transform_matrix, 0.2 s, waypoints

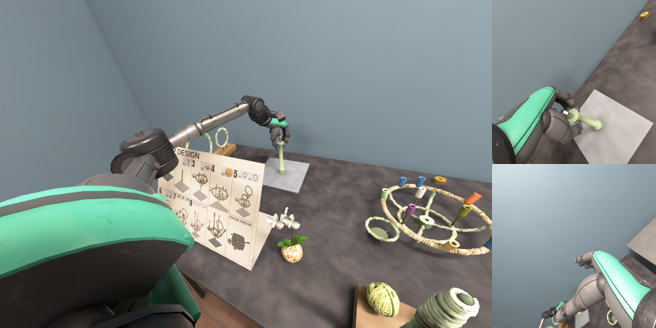R 471 -223 535, 12 99 4, 99 -12 -5, 96, tips 15 -12 123, 21 106 124, 4 106 125, -13 107 122, -28 104 102. L 631 473 155, 0 1 -100, -100 4 0, 20, tips 14 -30 124, 23 -62 124, 6 -66 125, -10 -42 57, -22 -41 52. Base. Head 48 28. Camera 152 68 521, 48 66 -57, 73 -67 -15
right matrix: 0.045 0.992 0.120 0.471 -0.047 -0.118 0.992 -0.223 0.998 -0.050 0.041 0.535; gripper: 0.096; thumb: 0.015 -0.012 0.123; index: 0.021 0.106 0.124; middle: 0.004 0.106 0.125; ring: -0.013 0.107 0.122; little: -0.028 0.104 0.102
left matrix: -0.040 -0.999 0.001 0.631 -0.999 0.040 0.007 0.473 -0.007 0.000 -1.000 0.155; gripper: 0.020; thumb: 0.014 -0.030 0.124; index: 0.023 -0.062 0.124; middle: 0.006 -0.066 0.125; ring: -0.010 -0.042 0.057; little: -0.022 -0.041 0.052
base: 0.000 0.000 0.000
head: 0.843 0.481

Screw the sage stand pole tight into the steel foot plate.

right matrix: 0.045 0.992 0.121 0.471 -0.047 -0.119 0.992 -0.223 0.998 -0.051 0.041 0.535
left matrix: 0.362 -0.932 0.005 0.633 -0.932 -0.362 0.002 0.472 0.000 -0.005 -1.000 0.156; gripper: 0.031; thumb: 0.015 -0.025 0.124; index: 0.023 -0.072 0.125; middle: 0.006 -0.069 0.125; ring: -0.010 -0.040 0.064; little: -0.021 -0.039 0.057
head: 0.842 0.480
